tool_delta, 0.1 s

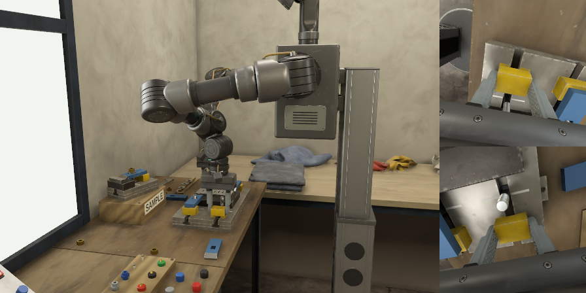R -37 484 1567, 0 100 0, -97 0 24, 47. L -9 480 1277, -1 100 0, -97 0 25, 47. Base. Camera 542, 0 21 98, 100 1 0

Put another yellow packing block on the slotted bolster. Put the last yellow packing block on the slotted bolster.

R501500499500500500490 L500499504500500500490 B500500500
